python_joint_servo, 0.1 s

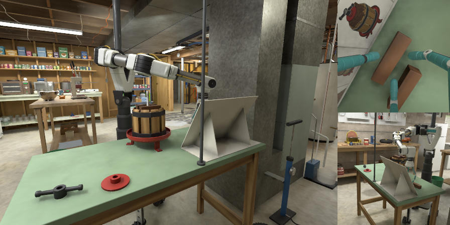R joints 80 18 -97 57 -94 75 72, 640 -49 46, 0 0 -100, -85 53 0, 60, tips 0 -36 199, 31 18 199, -31 18 199. Torso joints 383. Base. Camera 865 -1029 342, -41 89 -18, 91 42 -1
arm.servo_j([1.394, 0.315, -1.700, 0.989, -1.634, 1.307, 1.254])
arm.gripper.move(0.060)
arm.move_thumb(0.000, -0.036, 0.199)
arm.move_index(0.031, 0.018, 0.199)
arm.move_middle(-0.031, 0.018, 0.199)
torso.move(0.383)
base.move(0.000, 0.000, 0.000)

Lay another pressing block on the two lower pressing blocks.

arm.servo_j([1.363, 0.297, -1.706, 0.947, -1.644, 1.277, 1.236])
arm.move_index(0.032, 0.019, 0.199)
arm.move_middle(-0.031, 0.019, 0.199)
